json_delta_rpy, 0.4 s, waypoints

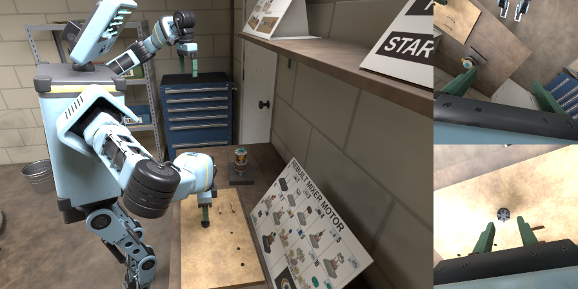R 256 -404 898, 0 -1 -100, 46 89 0, 44. L 431 11 1317, 0 0 -100, 0 100 0, 110. Base. Camera -54 -992 1547, 46 74 -48, 84 -54 -2

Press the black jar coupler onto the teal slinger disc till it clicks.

{"right": {"position": {"x": -3.9, "y": -2.8, "z": -10.1}, "rotation": {"roll": 0.0, "pitch": 0.1, "yaw": -0.1}}, "left": {"position": {"x": 0.4, "y": 0.1, "z": -0.1}}}
